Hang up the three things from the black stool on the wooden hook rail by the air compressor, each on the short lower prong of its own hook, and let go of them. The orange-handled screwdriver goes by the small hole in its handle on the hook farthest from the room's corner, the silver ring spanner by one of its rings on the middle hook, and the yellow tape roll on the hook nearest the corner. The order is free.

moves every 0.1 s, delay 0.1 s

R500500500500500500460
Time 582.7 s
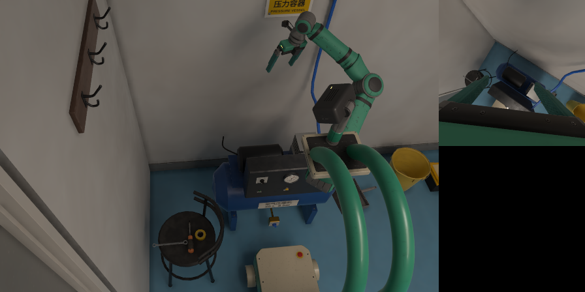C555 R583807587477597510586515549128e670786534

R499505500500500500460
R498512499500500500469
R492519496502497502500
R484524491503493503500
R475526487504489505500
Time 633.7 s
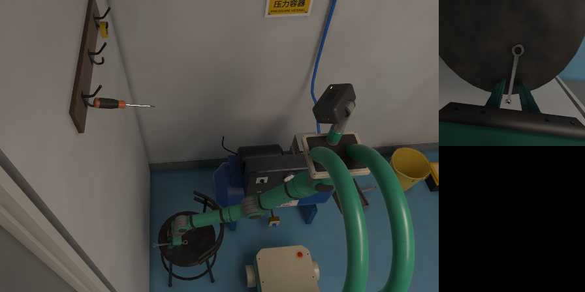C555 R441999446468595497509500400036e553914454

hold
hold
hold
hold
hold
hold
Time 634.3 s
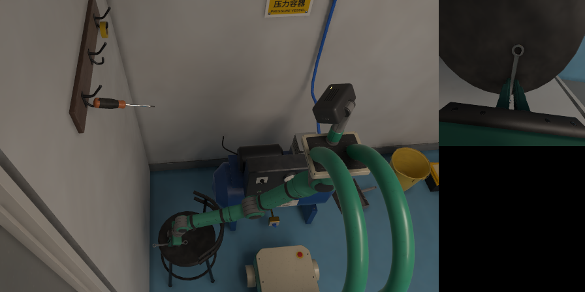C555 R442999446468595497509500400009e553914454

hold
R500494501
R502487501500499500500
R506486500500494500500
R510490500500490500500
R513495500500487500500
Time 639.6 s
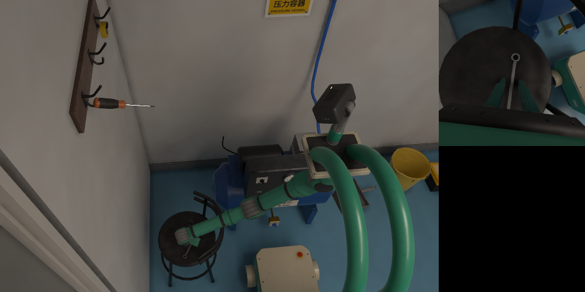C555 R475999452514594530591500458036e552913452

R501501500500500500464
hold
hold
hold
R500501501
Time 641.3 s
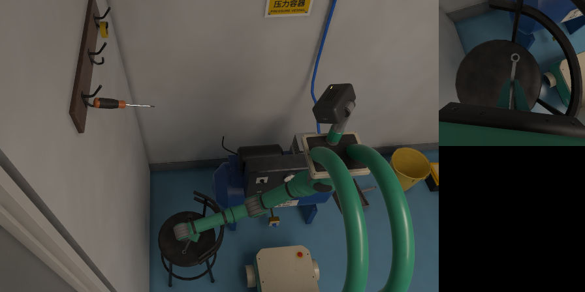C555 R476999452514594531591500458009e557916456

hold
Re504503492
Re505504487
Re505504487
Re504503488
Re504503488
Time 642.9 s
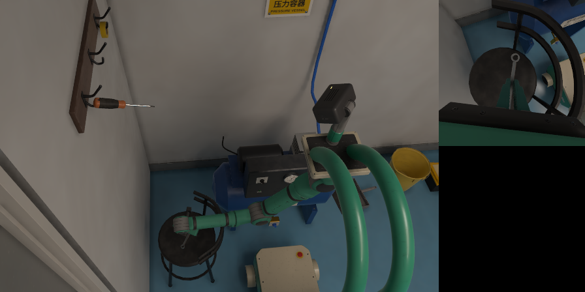C555 R474979453512595530591502459009e561919448

R494465503500499502500e497498491
R493465503500499503500e499498474
R492466503501499504500e500498468
R492466505501498505500e500497472
R488461507500498509500e499498483
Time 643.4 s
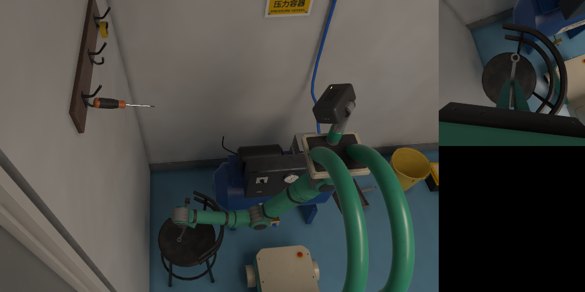C555 R470959455505595530592507461009e559918440

R483454509499498513500e499498495
R480453512499497516500e499499501
R478457512499497517500
R477464512499498518500
R477468512499498519500
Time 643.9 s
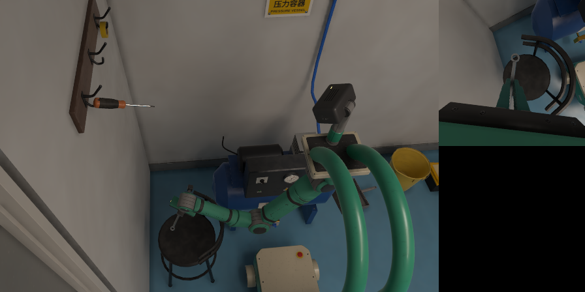C555 R461935460480594528589529465009e559917437

R478471512499498519500
R479473512499498519500
R479475512500499519500
R479476512500499520500
R479477511500499520500
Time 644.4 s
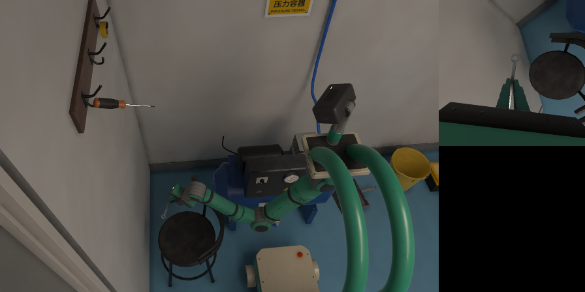C555 R449919467448581526574559467009e563920440

R480476511500499520500
R481477511500499519500
R481476510500499519500e514507502
R482477510500499520500
R483476509501500520500
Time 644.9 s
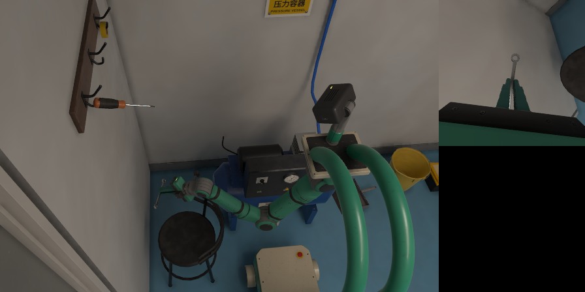C555 R438906473422557526549581468009e570924443

R483476510501500520500
R483475508501500519500
R484475508502500519500
R485475507502501520500
R487473507502501520500
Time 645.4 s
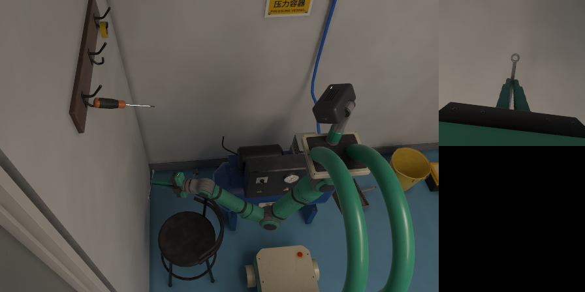C555 R428893478407525527517594471009e576926445

R487472506502501519500
R488470505502502519500
R489468503503502519500e493497492
R490466502504502519500e490495488
R492463500504502519500e486493483
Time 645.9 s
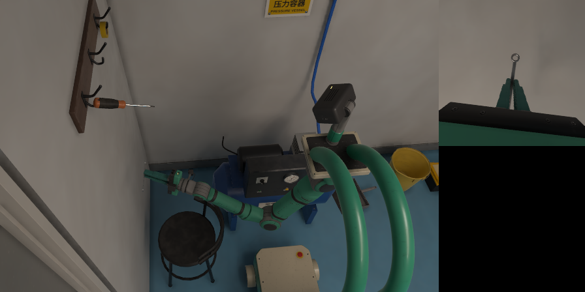C555 R421876482405488530481595476009e575926444

R494459497505502518500
R496456494506503518500
R497452491507503517500
R499450487508504516500
R502446485509504515500
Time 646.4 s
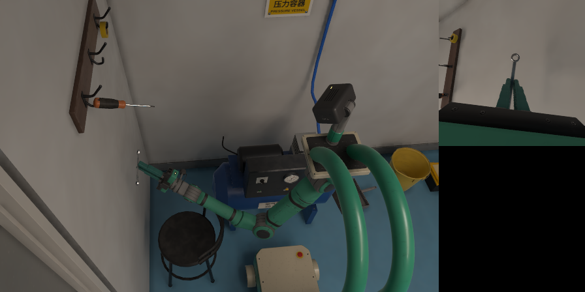C555 R418853479416454530449585488009e564919430

R504445483510504513500
R505444484510504512500
R506445483511504510500
R507446483512504508500
R507445483513503506500
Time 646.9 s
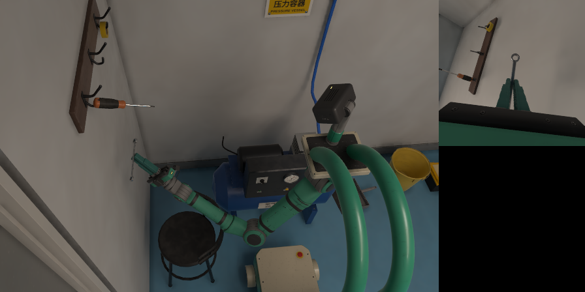C555 R420823470432430524430571508009e551908419

R506445486514503505500
R505445488515504504500
R503447492516504501500
R501449497516504499500e481492547
R500457503516504498500e483491552
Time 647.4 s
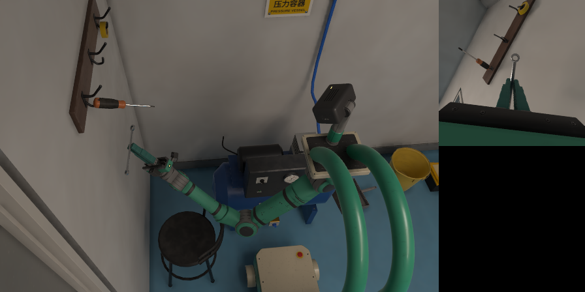C555 R422792463439421509427560532009e542903431

R499466505514503497500e486491555
R498473509512503496500e490490552
R499474510512503496500e489486539
R499476512513503495500e488483523
R499477514513503493500e486481512
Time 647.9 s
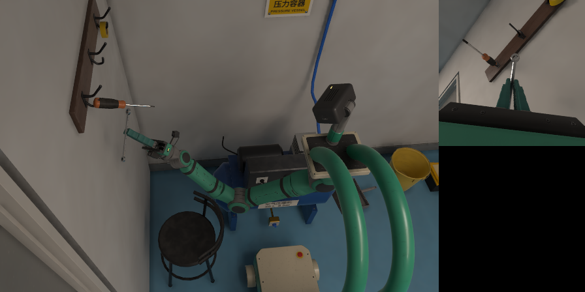C555 R422773466434425493433554552009e535896456

R499477517513504491500
R499478520514505490500
R501480521515505490500
R504483521515505489500
R506485520514505489500
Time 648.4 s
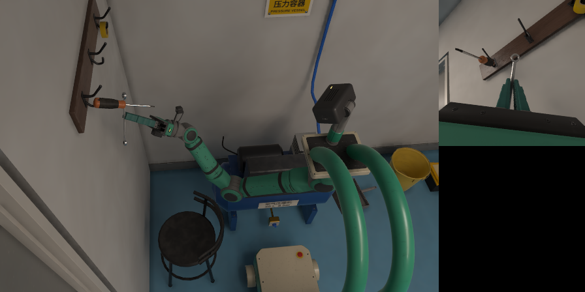C555 R422761475422441481447547570009e527884465

R507487520513505488500
R509489520514505488500
R510490519514505488500
R511492519513505487500
R512493518513505487500e497466528
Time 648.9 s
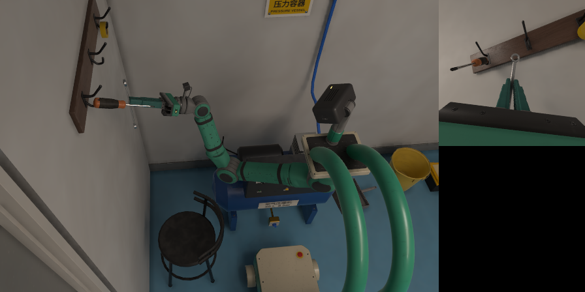C555 R426754486409466477465537586009e523868482

R513493519513505487500
R512494518512505486500
R513494519512505486500
R513494518512504486500
R513493518512504486500
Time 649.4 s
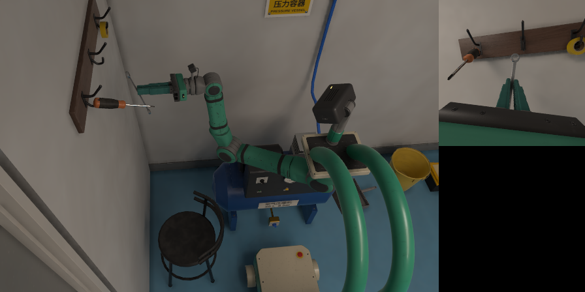C555 R433751496402496482482522596009e523848498

R510492517512504486500e505455519
R504489516512503486500
R497485514511502487500e510446518
R487481509507501491500e511450514
R478481504504500495500
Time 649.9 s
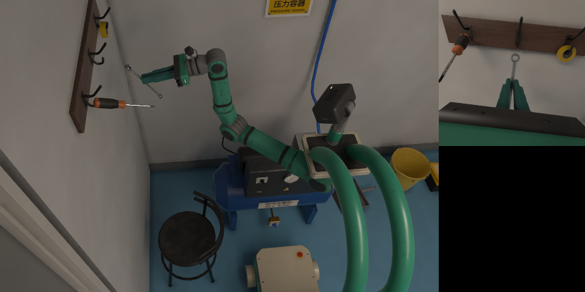C555 R436746505404526491491504600009e528822510

R478485500
R484489498
R491494499
hold
R500499500
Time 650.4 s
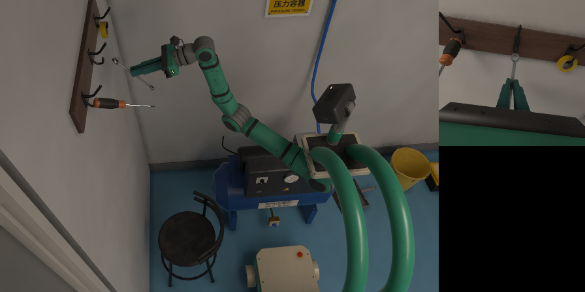C555 R427739506405531492491501600009e529808509

hold
R499499500
R495497500
R491494499
R488491498501500499500
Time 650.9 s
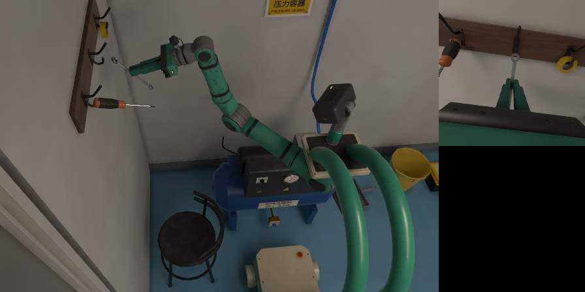C555 R426738506405530492491501600009e529807509

R487489498
R488490498
R490493499500500500500
R493497499500500499500
R496501500500500498500
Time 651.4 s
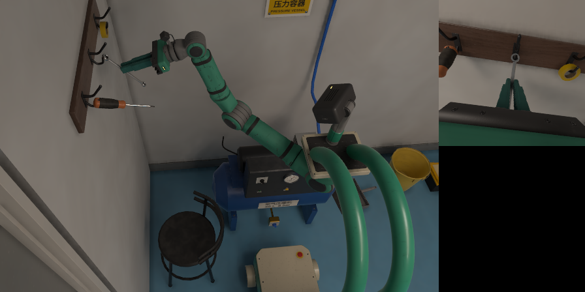C555 R420734505406532491491500600009e529798505

R497503500500500497500
R499502500500500496500
R500502500501500495500e500487493
R501502501501500494500
R502502500501500495500
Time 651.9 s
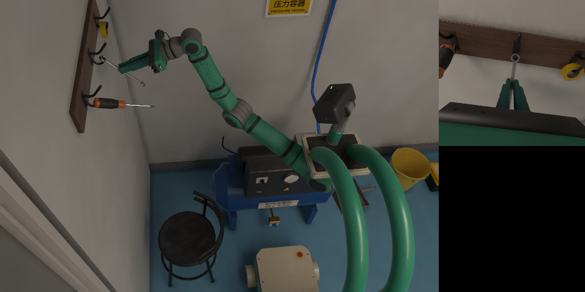C555 R418735505408538491491500600009e529793503

R501503500
R499505500
R498506500499500502500
R496507499499500506500
R493509500499500510500
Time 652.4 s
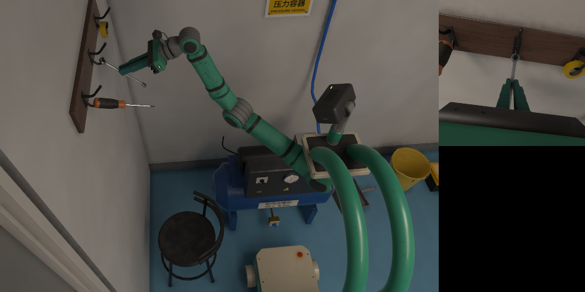C555 R418737505409541492491500600009e529793502

R491510500498500513500
R489509499498500515500
R488508498498500517500e492551499
R487507499498500518500e493551495
R486506499498499518500e495549493
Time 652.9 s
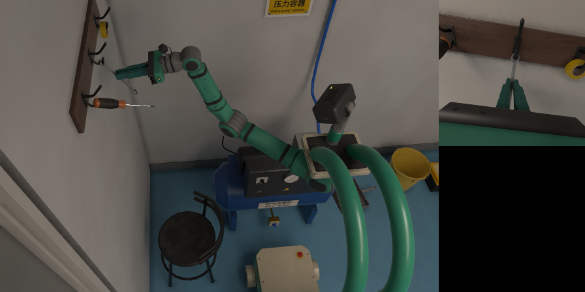C555 R413742505402517492491500600009e525817505

R486505498498500518500
R487504498498500518500
R488503499498500517500
R490503500498500514500
R492502499499500512500
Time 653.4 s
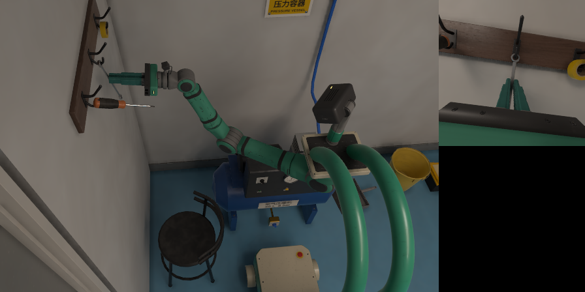C555 R406745504402484491491500600009e523840501

R495501499499500509500
R496501499499500506500
hold
hold
hold
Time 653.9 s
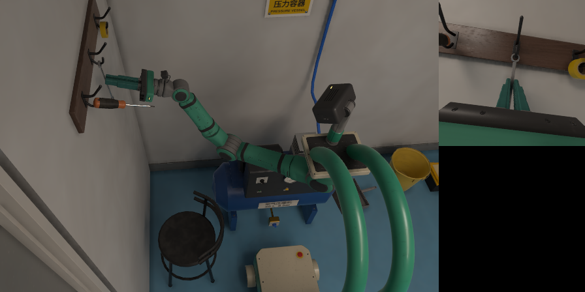C555 R403746504405470491491500600009e523848498

R500500500500500500527
hold
hold
hold
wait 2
R507501501
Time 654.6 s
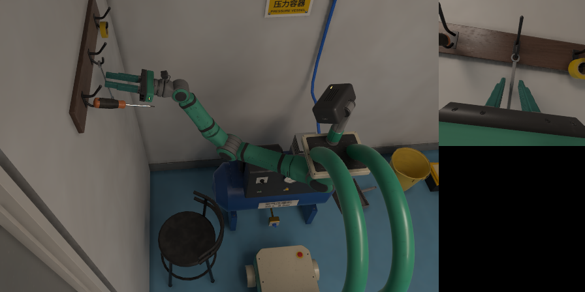C555 R403746504405470491491500600036e523848498

R514504502
R521506503e505516502
R526509503
R533510503
R537512504
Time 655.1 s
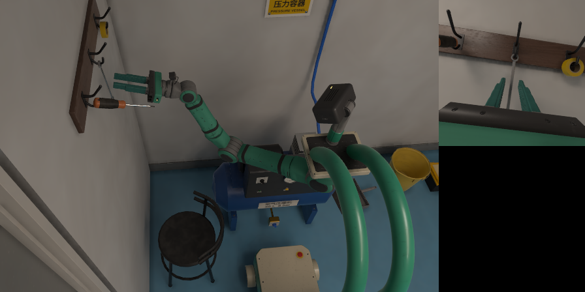C555 R412749504405470492491500600036e525855499

R538512504
R537512504e513522507
R532510504e511518505
R526508503
R520506503
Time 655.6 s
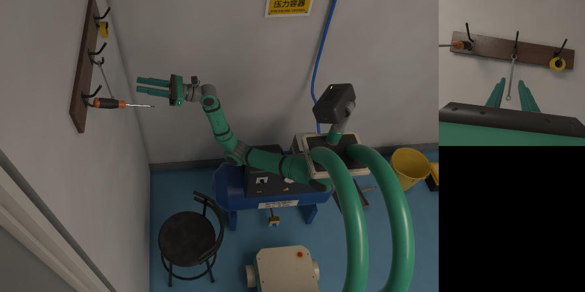C555 R432755506405470492491500600036e533867503

R515504502
R508503500
hold
hold
hold
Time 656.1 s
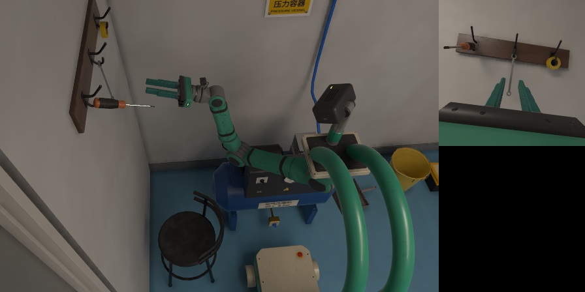C555 R438757507405470492491500600036e536871504

hold
hold
hold
hold
hold
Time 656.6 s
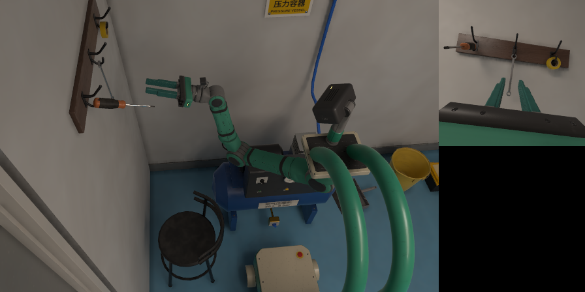C555 R438757507405470491491500600036e536871504

hold
hold
hold
hold
hold
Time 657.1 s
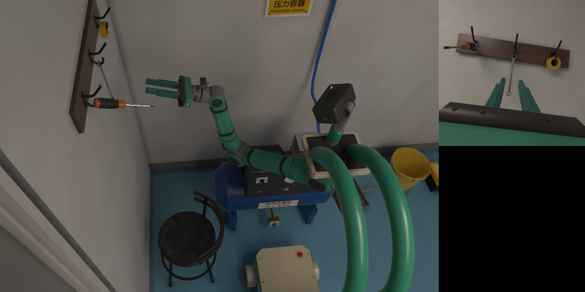C555 R438757507405470491491500600036e536871504

done
